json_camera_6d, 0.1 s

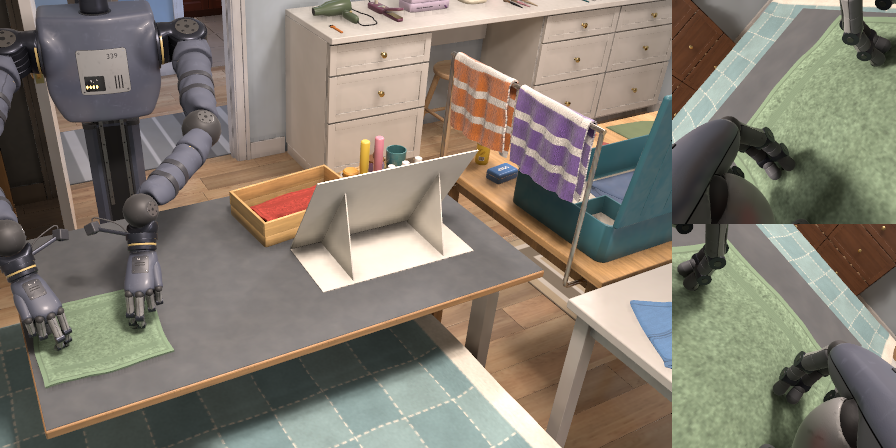R -575 229 1458, -3 85 53, 69 40 -60, 44, tips 14 17 124, 24 76 125, 6 76 125, -10 40 66, -21 39 59. L -420 193 1525, -3 85 53, -14 -53 84, 43, tips 15 -18 124, 24 -76 125, 6 -76 125, -10 -40 66, -21 -39 59. Base. Camera 1004, 3 -85 -53
{"right": {"position": [-0.575, 0.229, 1.458], "rotation": [0.721, -0.350, 0.598, 0.692, 0.399, -0.601], "gripper": 0.044, "thumb": [0.014, 0.017, 0.124], "index": [0.024, 0.076, 0.125], "middle": [0.006, 0.076, 0.125], "ring": [-0.010, 0.040, 0.066], "little": [-0.021, 0.039, 0.059]}, "left": {"position": [-0.420, 0.193, 1.525], "rotation": [-0.989, 0.049, -0.138, -0.143, -0.527, 0.838], "gripper": 0.043, "thumb": [0.015, -0.018, 0.124], "index": [0.024, -0.076, 0.125], "middle": [0.006, -0.076, 0.125], "ring": [-0.010, -0.040, 0.066], "little": [-0.021, -0.039, 0.059]}, "base": [0.000, 0.000, 0.000]}

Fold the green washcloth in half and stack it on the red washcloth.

{"right": {"position": [-0.575, 0.233, 1.460], "rotation": [0.721, -0.351, 0.597, 0.692, 0.403, -0.599], "gripper": 0.035, "thumb": [0.015, 0.023, 0.124], "index": [0.024, 0.071, 0.125], "middle": [0.006, 0.072, 0.125], "ring": [-0.010, 0.040, 0.066], "little": [-0.021, 0.039, 0.059]}, "left": {"position": [-0.420, 0.196, 1.526], "rotation": [-0.989, 0.049, -0.138, -0.142, -0.531, 0.835], "gripper": 0.035, "thumb": [0.015, -0.022, 0.124], "index": [0.024, -0.070, 0.125], "middle": [0.006, -0.071, 0.125], "ring": [-0.010, -0.041, 0.066], "little": [-0.021, -0.039, 0.059]}, "base": [0.000, 0.000, 0.000]}
